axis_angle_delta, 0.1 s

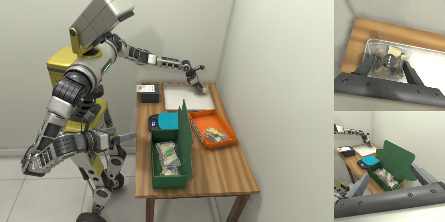R 276 -295 342, 59 75 -29, 79 -46 41, 110. L 539 546 31, 56 12 -82, 21 -98 -1, 75. Base. Camera 506 -899 971, -10 77 -63, 98 18 7

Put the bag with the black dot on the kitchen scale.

right position: 0.0 0.0 0.0
left position: 0.0 0.0 0.8; rotation: -0.82 0.56 0.12 0.2; gripper: 7.4
base: 0.0 0.0 0.0
